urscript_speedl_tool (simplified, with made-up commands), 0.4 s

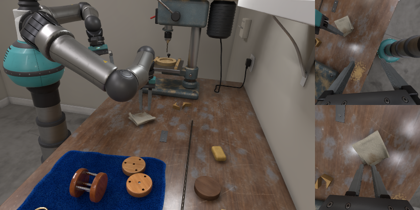R -36 433 809, 0 100 0, -100 0 5, 24. L -228 338 909, 19 95 -24, -95 12 -28, 80. Camera 466, 2 46 89, 100 -4 0

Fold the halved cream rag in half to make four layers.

right: speedl(in_tool([0.000, 0.004, 0.010, -0.02, 0.00, -0.01]), a=5)
right: rq_move(178)
left: speedl(in_tool([0.000, 0.000, 0.000, 0.00, 0.00, 0.00]), a=5)
left: rq_move(0)
